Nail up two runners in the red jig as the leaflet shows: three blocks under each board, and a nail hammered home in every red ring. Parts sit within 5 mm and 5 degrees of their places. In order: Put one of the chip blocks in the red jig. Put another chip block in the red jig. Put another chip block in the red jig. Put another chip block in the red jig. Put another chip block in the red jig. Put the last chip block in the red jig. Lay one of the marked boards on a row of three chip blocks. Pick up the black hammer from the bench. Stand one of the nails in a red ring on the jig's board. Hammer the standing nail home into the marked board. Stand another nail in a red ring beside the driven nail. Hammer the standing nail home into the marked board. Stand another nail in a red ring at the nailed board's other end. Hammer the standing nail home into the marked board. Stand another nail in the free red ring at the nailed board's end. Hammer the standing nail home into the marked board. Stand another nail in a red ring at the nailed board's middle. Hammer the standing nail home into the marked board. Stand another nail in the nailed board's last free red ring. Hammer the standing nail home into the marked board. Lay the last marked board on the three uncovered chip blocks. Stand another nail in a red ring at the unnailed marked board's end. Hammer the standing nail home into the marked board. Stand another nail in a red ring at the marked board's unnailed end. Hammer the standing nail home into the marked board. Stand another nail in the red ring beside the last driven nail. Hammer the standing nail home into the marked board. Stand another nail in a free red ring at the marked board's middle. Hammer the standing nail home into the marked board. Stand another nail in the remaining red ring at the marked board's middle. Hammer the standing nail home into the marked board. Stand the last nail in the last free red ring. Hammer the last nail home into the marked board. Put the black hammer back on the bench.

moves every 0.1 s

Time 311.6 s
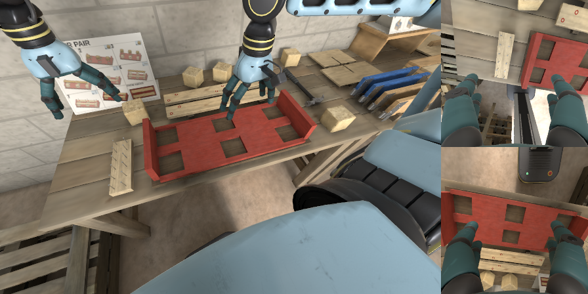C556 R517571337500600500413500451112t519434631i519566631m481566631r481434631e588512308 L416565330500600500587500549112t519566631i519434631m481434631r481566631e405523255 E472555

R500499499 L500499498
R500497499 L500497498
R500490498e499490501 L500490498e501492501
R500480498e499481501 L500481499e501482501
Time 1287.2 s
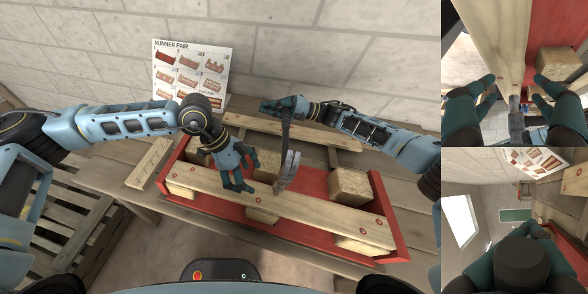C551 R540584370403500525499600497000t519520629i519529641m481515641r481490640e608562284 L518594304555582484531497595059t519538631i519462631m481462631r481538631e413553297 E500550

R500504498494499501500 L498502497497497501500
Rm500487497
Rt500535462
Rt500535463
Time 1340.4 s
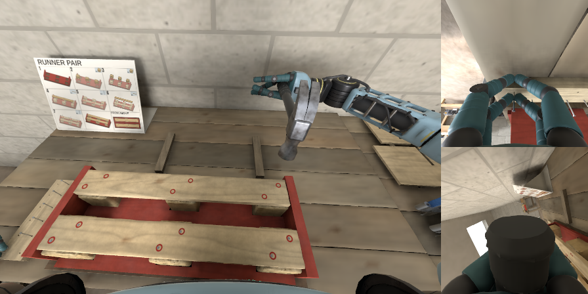C551 R529560363402500520493595469000t519522628i519531641m481509639r481488640e612553282 L351625262548587498504500600000t519508631i519493631m481492631r481507631e378557212 E500550

Ri499438478m499491498 L501499499
Ri499438478m499491498
Ri499438478m499489497
Ri499440480m499488497
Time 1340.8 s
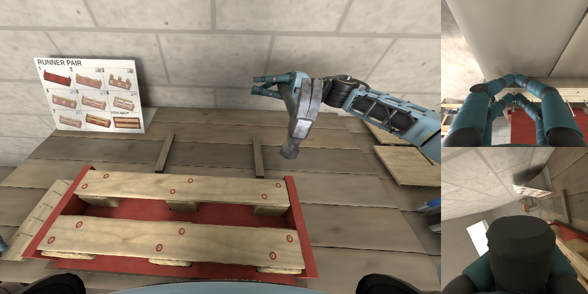C551 R529560363402500520493595469000t519522628i519531641m481511640r481488640e612553282 L351625262548588498504500600000t519508631i519493631m481492631r481507631e378557212 E500550

Ri499438478m499488497 L501497499
Ri499438478m499490498 L501494498
Ri499438478m499491498 L501489498
Ri499438478m499490498 L501484499
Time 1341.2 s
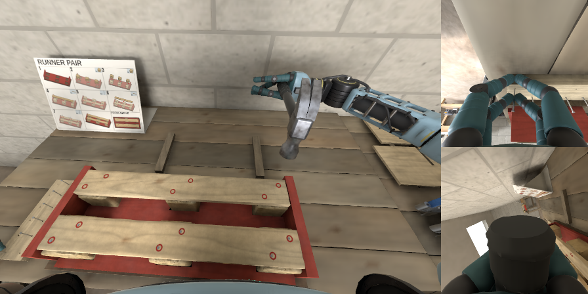C551 R529560363402500520493595469000t519522628i519531641m481512640r481488640e612553282 L351623262548588498504500600000t519508631i519493631m481491631r481507631e378557211 E500550

Ri499440480m499489497 L501475499
Ri499438478m499488497 L502467499
Ri499438478m499487497 L504456499e502488493
Ri499438478m499488497 L506445498e501479493
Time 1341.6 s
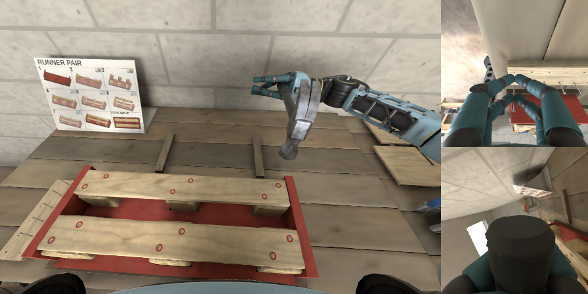C551 R529561363402500520493595469000t519522628i519531641m481510640r481488640e612553282 L351611262548588498504500600000t519508631i519493631m481492631r481507631e379555209 E500550

Ri499438478m499490497e500495501 L510441500e502472494
Ri499440480m499490497 L516445502e504471493
Ri499438478m499491498 L528458508e505471493
Ri499438478m499490497 L541472514e507477490
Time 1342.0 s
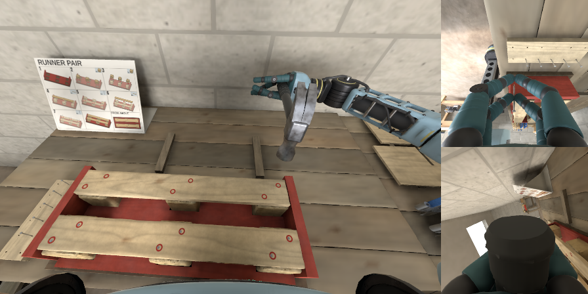C551 R529561363402500520493595469000t519522628i519531641m481509639r481488640e612553282 L358593264547588498504500600000t519508631i519493631m481492631r481507631e380545206 E500550

Ri499438478m499490497 L552485518
Ri499438478m499491498 L559494521
Ri499440480m499491497 L562498522
Ri499438478m499491498 L563499522
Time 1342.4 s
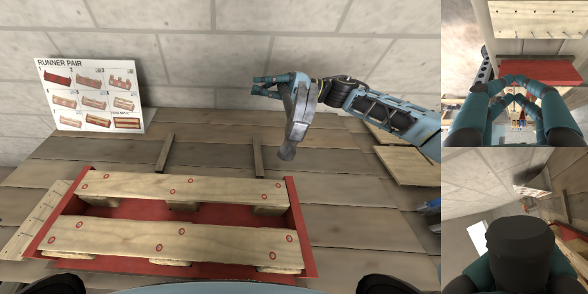C551 R529561363402500520493595469000t519522628i519531641m481507639r481488640e612553282 L377591272547588498505500600000t519508631i519493631m481492631r481507631e382541203 E500550

Ri499438478m499491498 L563499522e498502504
Ri499438478m499492498 L564499522e496504507
Ri499438478m499493498 L564499523e493506514
Ri499440480m499493499 L563500523
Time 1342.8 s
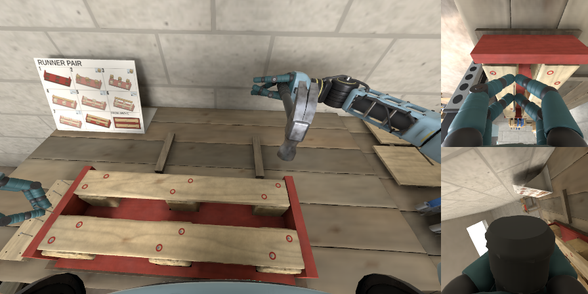C551 R529561363402500520493595469000t519522628i519531641m481508639r481488640e612553282 L399591280547588497505501600000t519508631i519493631m481492631r481507631e381542204 E500550

Ri499438478m499493498 L563500523
Ri499438478m499492498 L563500522
Ri499438478m499491498 L564499522
Ri499438478m499492498 L564499522
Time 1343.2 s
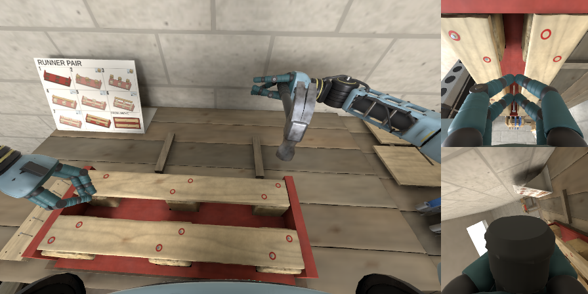C551 R529561363402500520493595469000t519522628i519531641m481511640r481488640e612553282 L421591289547588497505501600000t519508631i519493631m481492631r481507631e377543214 E500550

Ri499440480m499492498 L564499522
Ri499438478m499492498 L564500521
Ri499438478m499491498 L564499521
Ri499438478m499491498 L564499521
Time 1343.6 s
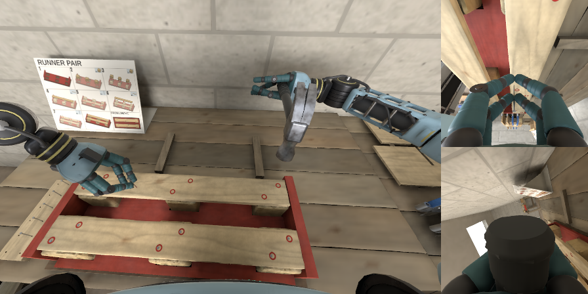C551 R529561363402500520493595469000t519522628i519531641m481510639r481488640e612553282 L442591297547588497505501600000t519508631i519493631m481492631r481507631e373547232 E500550

Ri499438478m499491498 L564499518
Ri499440480m499491498 L565500514e514518568
Ri499438478m499491498 L566499508e518515564
Ri499438478m499491498 L566499503
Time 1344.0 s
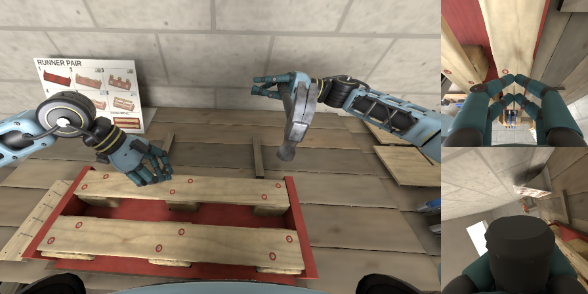C551 R529561363402500520493595469000t519522628i519531641m481511640r481488640e612552281 L465591302548588497505501600000t519508631i519493631m481492631r481507631e377553256 E500550

Ri499438478m499491498 L566499497
Ri499438478m499491498 L567499493
Ri499440480m499491498 L567499490501501499500
Ri499438478m499491498 L567499487501502500500
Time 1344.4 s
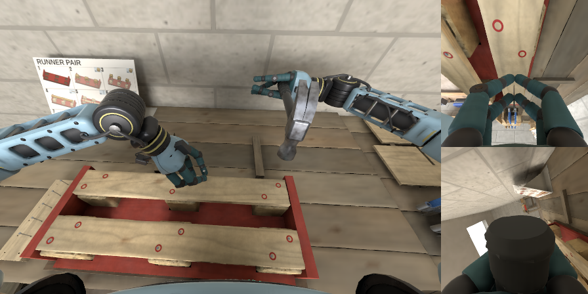C551 R528560363402500520493595469000t519522628i519531641m481511640r481488640e612552281 L488590301547588497505500600000t519508631i519493631m481492631r481507631e388556277 E500550

Ri499438478m499490498 L566499485501503500500
Ri499438478m499490498 L566500484501504501500
Ri499438478m499490498 L563501483501505501500
Ri499440480m499490498 L561502483501505501500
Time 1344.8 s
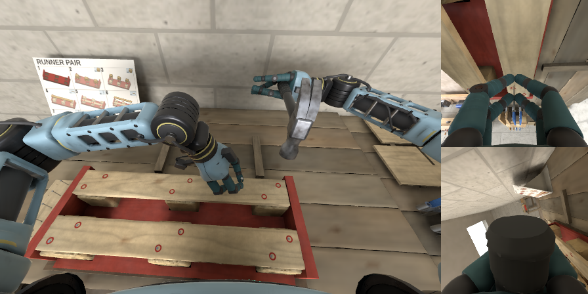C551 R528560363402500520493595469000t519522628i519531641m481513640r481488640e612552281 L510591296545589495510500599000t519508631i519493631m481492631r481507631e408557294 E500550

Ri499438478m499490498 L551507486501504500500
Ri499438478m499490498 L540513490
Ri499438478m499489498 L524514494
Ri499438478m499488498 L511509497
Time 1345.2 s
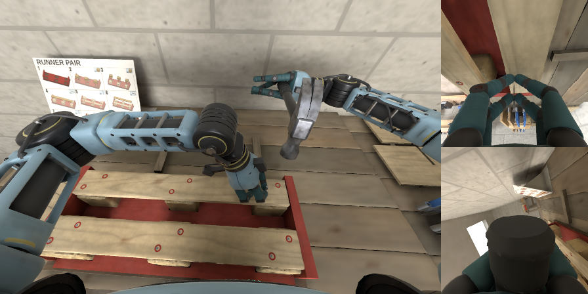C551 R528560363402499520493595469000t519522628i519531641m481515641r481488640e611552281 L523595294545589494513500599000t519508631i519493631m481492631r481507631e423557300 E500550

Ri499440480m499488498
Ri499438478m499487497
Ri499438478m499487497
Ri499438478m499488497
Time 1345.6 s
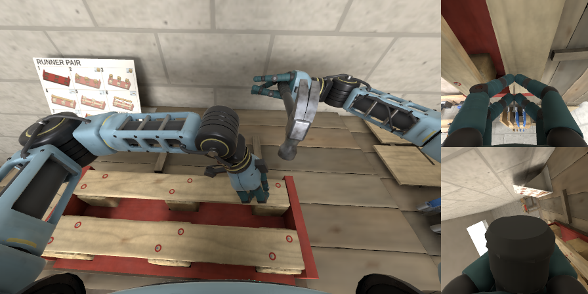C551 R528560363402499520493595469000t519522628i519531641m481511640r481488640e612552281 L524595294545589495513499599000t519508631i519493631m481492631r481507631e424558300 E500550

Ri499438478m499486497
Ri499440480m499487497
Ri499438478m499487497 L498500499
Ri499438478m499489497
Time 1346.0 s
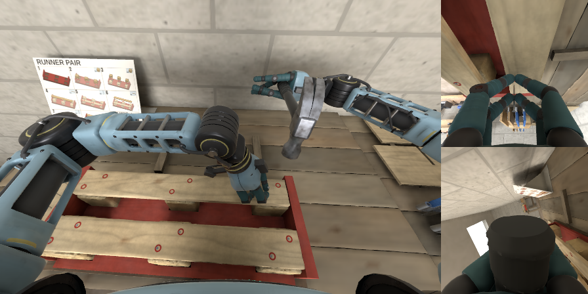C551 R528560363402499520493595469000t519522628i519531641m481511640r481488640e612552281 L524595294545589495513499599000t519508631i519493631m481492631r481507631e423558300 E500550

Ri499438478m499489497
Ri499438478m499488497
Ri499440480m499489497
Ri499438478m499488497
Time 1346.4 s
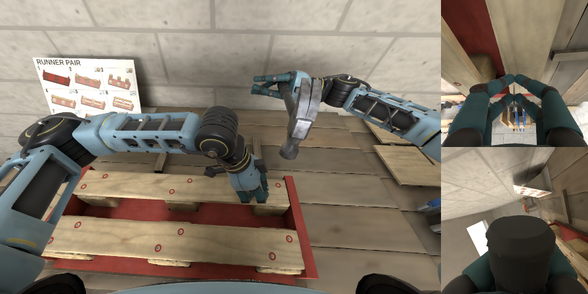C551 R528560363402499520493595469000t519522628i519531641m481509639r481488640e612552281 L524595294545589495513499599000t519508631i519493631m481492631r481507631e423558300 E500550

Ri499438478m499489497
Ri499438478m499490497
Ri499438478m499489497
Ri499440480m499491498
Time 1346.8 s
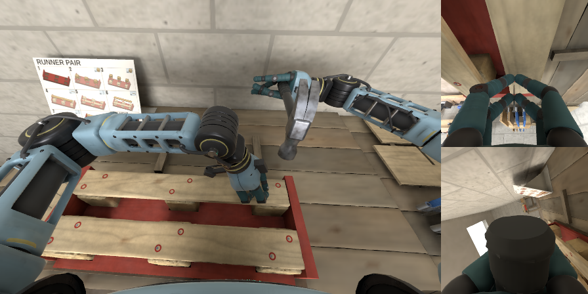C551 R528560363402499520493595469000t519522628i519531641m481508639r481488640e612552281 L524595294545589495513499599000t519508631i519493631m481492631r481507631e423558300 E500550

Ri499438478m499491497
Ri499438478m499492498
Ri499438478m499491498 L499501499501500500500
Ri499438478m499492498 L500503500
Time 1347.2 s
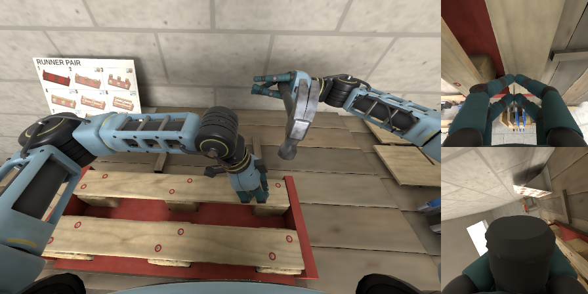C551 R528560363402499520493595469000t519522628i519531641m481510640r481488640e612552281 L524595294545589495513499599000t519508631i519493631m481492631r481507631e423558300 E500550

Ri499440480m499492498 L500505501
Ri499438478m499491498 L501506501
Ri499438478m499492498 L500507500
Ri499438478m499491498 L499506499
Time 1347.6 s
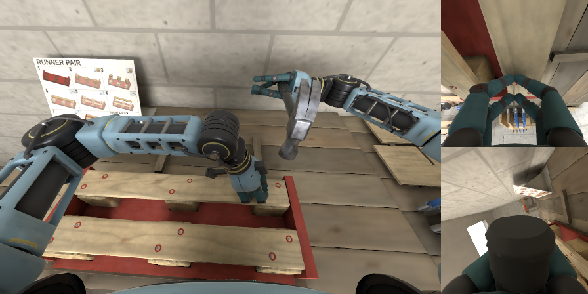C551 R528560363402499520493595469000t519522628i519531641m481510640r481488640e612552281 L524598295545589495513499599000t519508631i519493631m481492631r481507631e424559300 E500550

Ri499438478m499490498
Ri499440480m499491498
Ri499438478m499490497
Ri499438478m499491498
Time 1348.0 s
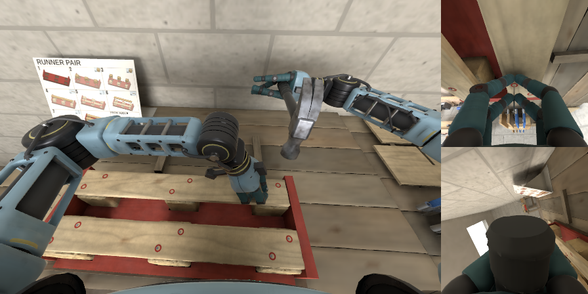C551 R528560363402499520493595469000t519522628i519531641m481511640r481488640e612552281 L524598295545589495513499599000t519508631i519493631m481492631r481507631e423559300 E500550

Ri499438478m499491498
Ri499438478m499490497
Ri499440480m499489497
Ri499438478m499489497
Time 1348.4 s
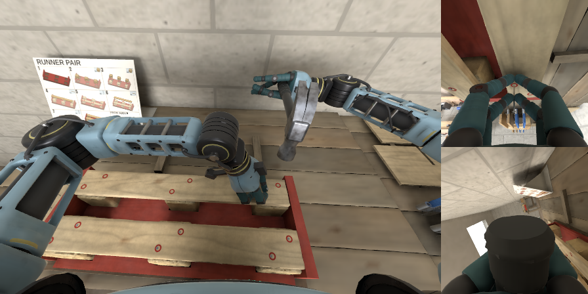C551 R528560363402499520493595469000t519522628i519531641m481509639r481488640e612552281 L524598295545589495513499599000t519508631i519493631m481492631r481507631e423559300 E500550

Ri499438478m499489497
Ri499438478m499489497
Ri499438478m499489497
R502498496i499440480m499490497
R505506495498500498500i499438478m499491498e502500497
R503561496516501494500i499438478m499491498e496525502
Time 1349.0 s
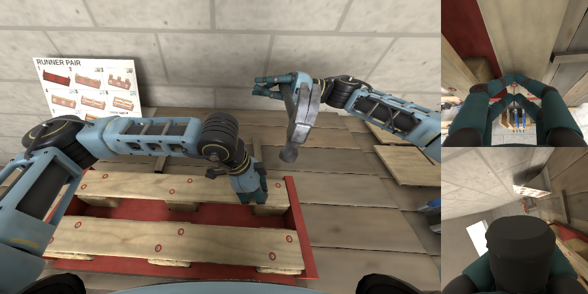C551 R529561362402500520493595469000t519522628i519531641m481507638r481488640e612553280 L524599295545589495513499599000t519508631i519493631m481492631r481507631e424559300 E500550

R498616498535502490500i499438478m499492498e484552509
R497574498520501494500i499438478m499495499e490532506
R500479498490500501500i499440480m499498500e503489499
R502416497471499505500i499438478m499499500e512459494 L499499499
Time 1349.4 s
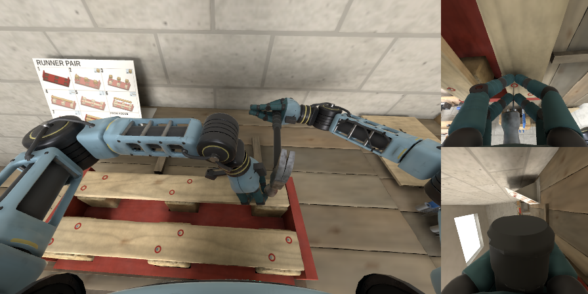C551 R530578362402500521497599487000t519522628i519531641m481511640r481488640e610562281 L524599294545589495513499599000t519508631i519493631m481490631r481507630e423560299 E500550

R502417495472499505500i499438478m499497499e509460496
R500450496480499503500i499439478m499495499e503477498
R500477499i499440480m499496499e500488501
R500492500494500500500i499440480m499495499e499496501
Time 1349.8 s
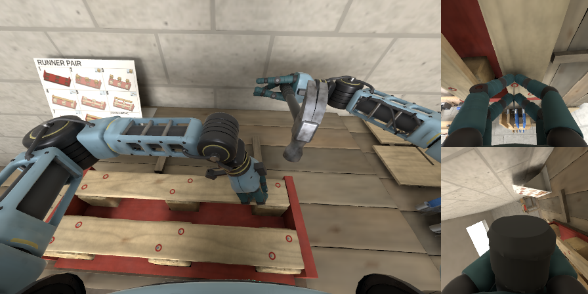C551 R530561362402500520494595469000t519522628i519531641m481511640r481488640e613552280 L524599295545589495513499599000t519508631i519493631m481491631r481507631e424560300 E500550

R499498499i499439478m499494499e499499501
Ri499438478m499493499e499498502
Ri499438478m499492498
Ri499439478m499491498
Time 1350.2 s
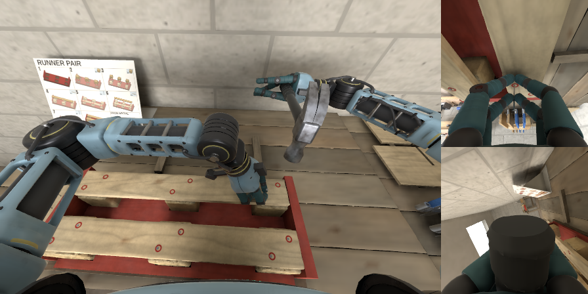C551 R530561362402500520494595469000t519522628i519531641m481512640r481488640e613552280 L524599295545589495513499599000t519508631i519493631m481491631r481507631e424560300 E500550

Ri499440480m499491498
R498505499498500499500i499439478m499492498
R495561500516501495500i499440480m499492498
R491616501534502490500i499439478m499492498e481554512
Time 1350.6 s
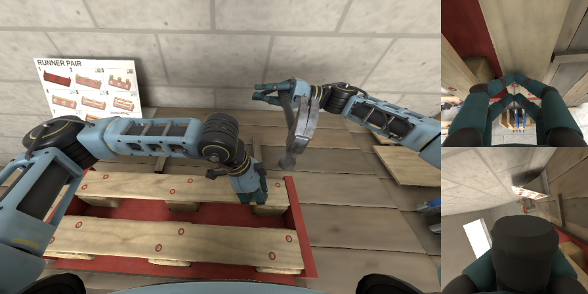C551 R530571363402500520496598480000t519522628i519531641m481508639r481488640e612555281 L524599295545589496513498599000t519508631i519493631m481491631r481507631e424560300 E500550

R494575500520501494500i499438478m499493499e488533508
R499480499490500501500i499439478m499496499e502488500
R502417496472500505500i499440480m499498500e512460495
R502417495472500505500i499439478m499496499e510460495
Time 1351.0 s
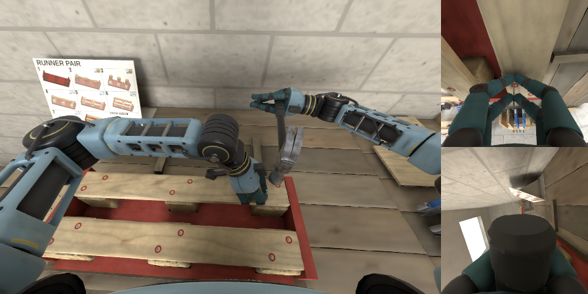C551 R529570362402500521495597478000t519522628i519531641m481512640r481488640e611558281 L524599295545589495513498599000t519508631i519493631m481491631r481507631e423560300 E500550

R501450496479499503500i499440480m499494499e503475499
Ri499439478m499494499e499489502
Ri499440480m499494499
R499498499i499440480m499493499
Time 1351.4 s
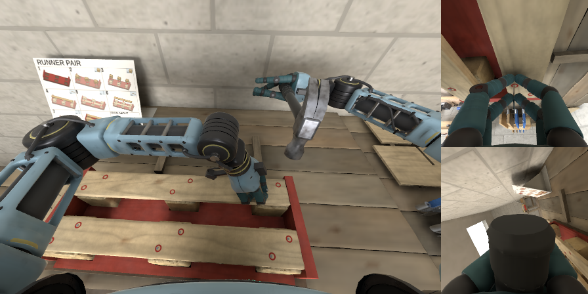C551 R530561362402500520493595468000t519522628i519531641m481514640r481488640e612552280 L524599295545589495513499599000t519508631i519493631m481491631r481507631e424560300 E500550

Ri499439478m499493498
Ri499439478m499493498
Ri499439478m499493498 Lt500501500i500499500m500501500r500499500
Ri499439478m499492498 Lt500504500i500496500m500497500r500503500
Ri499439478m499492498 Lt500506500i500494500m500495500r500506500
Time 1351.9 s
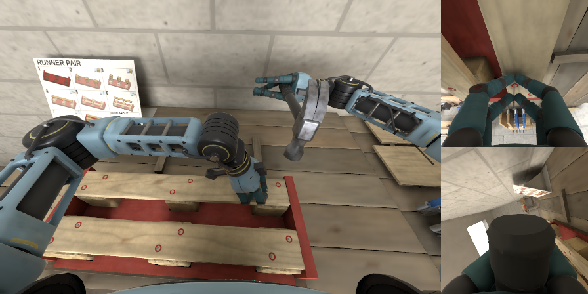C551 R530561362402500520493595469000t519522628i519531641m481514640r481488640e612552280 L524599295545589495513499599001t519509631i519492631m481491631r481508631e424560300 E500550

Ri499439478m499492498 Li500494500m500495500r500506500
Ri499439478m499490497
Ri499439478m499490497 L498499499t500505500i500494500m500494500r500506500
Ri499439478m499490497 L488497500t500516500i500484500m500484500r500517500
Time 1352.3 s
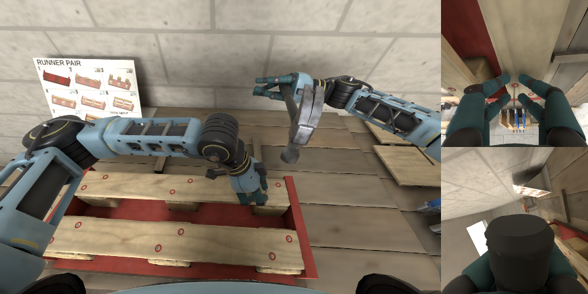C551 R530561362402500520493595469000t519522628i519531641m481510639r481488640e612552280 L524599295545589495513499599011t519514631i519486631m481486631r481513631e424560300 E500550

Ri499439478m499492497 L475494502500500498500t500524500i500477500m500477500r500524500
R498501499497500499500i499439478m499493498 L459488504498500492500t500519500
R496505499500500498500i499439478m499495499 L449484505497500487500t500510500i500488500m500488500
R495512499504500496500i499439478m499495499 L459486503497500488500
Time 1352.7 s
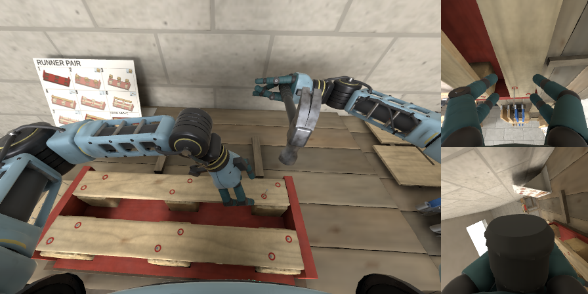C551 R530562362402500520494595470000t519522628i519531641m481507638r481488640e612553280 L513595296552585494513499599056t519537631i519464631m481464631r481536631e409561294 E500550

R493518500507501495500i499439478m499496500 L477493501
R494523500510501495500i499439478m499495499
R494525501510501495500i499439478m499495499e495508505
R496518500507500496500i499439478m499493499e495507505
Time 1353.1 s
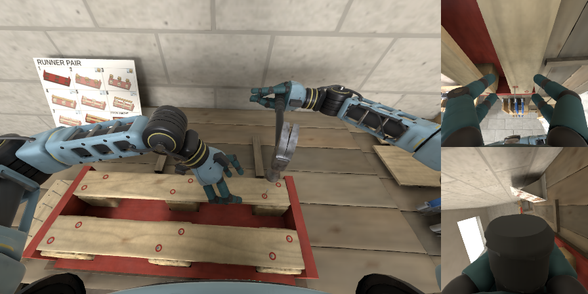C551 R528568363402501521498599484000t519522628i519531641m481509639r481488640e611556282 L508594297557582493513499599059t519538631i519462631m481462631r481538631e402562289 E500550

R496508499i499439478m499493499e497501503
R498501498497500498500i499439478m499492499e498498503 L498499498
Ri499439478m499493499e499497502
Ri499439478m499492498
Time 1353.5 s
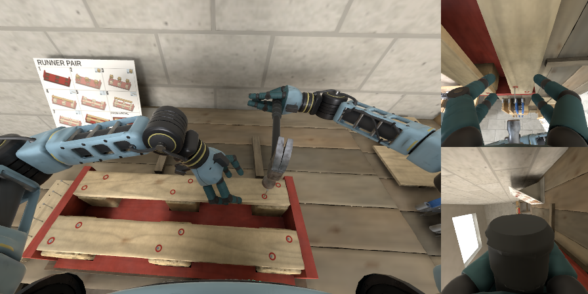C551 R527572363402502521501600492000t519522628i519531641m481513640r481488640e611558282 L508594296557582493513500599059t519538631i519462631m481462631r481538631e402562289 E500550

Ri499439478m499493499
Ri499439478m499492499
Ri499439478m499491498
R499480496491500502500i499439478m499488497
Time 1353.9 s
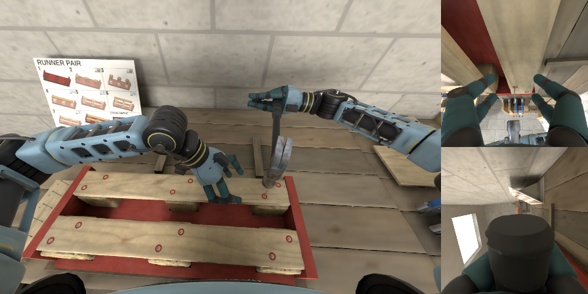C551 R527572363402503521501600491000t519522628i519531641m481514640r481488640e611557282 L508594296557582493513500599059t519538631i519462631m481462631r481538631e402562289 E500550

R499442491482499506500i499439478m499488497e506477495
R496455493489499506500i499439478m499489497e503485498
R491539503516501498500i499439478m499489498e489522509
R489605510534503492500i499439478m499492498e477551516
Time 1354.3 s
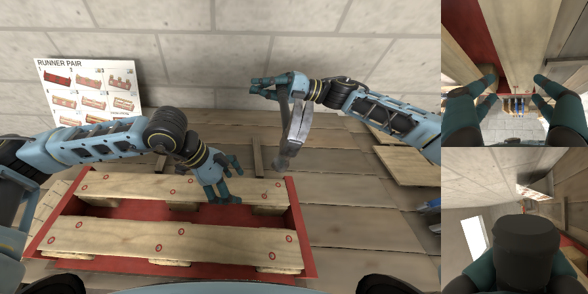C551 R526564363402499521496599489000t519522628i519531641m481505638r481488640e612555282 L508594297557582493513499599059t519538631i519462631m481462631r481538631e402562290 E500550

R492597510529503493500i499439478m499495499e478547514
R498515501502501499500i499439478m499494498e497506502
R506413488470498506500i499439478m500503501e517458491
R507402486469498507500i499439478m500507502r500501500e518455490
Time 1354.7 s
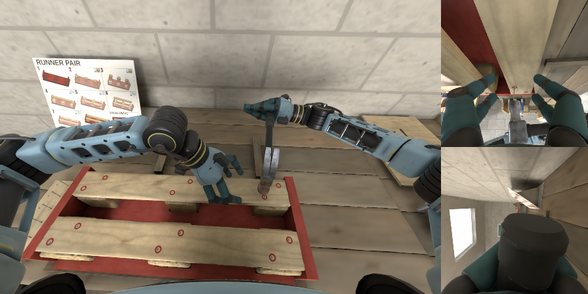C551 R525577363402499522499600500000t519522628i519531641m481504638r481487640e609561282 L508594296557582493513500599059t519538631i519462631m481462631r481538631e402562288 E500550

R500497497500500499500i499441480m500506501r500501500e498500503
R493585508524502492500t500534462i500462493m500498500e479541514
R493592511527502493500m500499500e477546515
R498515503504501499500i500456491e496507503
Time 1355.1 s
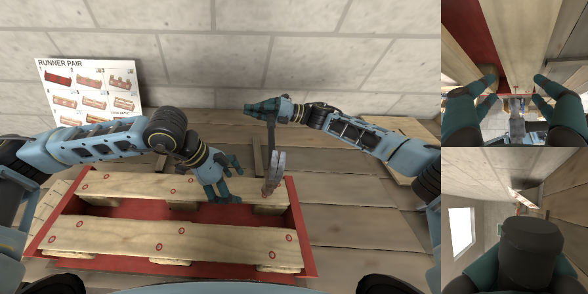C551 R525586365402499522501599510000t519524627i519534641m481511640r481488640e607566284 L508594297557582493513500599059t519538631i519462631m481462631r481538631e402562289 E500550

R506412489471498506500i500451489e518456490
R507402484469498507500i500448488m500501500e520451489
R500497495500500499500i500446486m500501500e499499502
R493585507525502493500i500462494e479542513
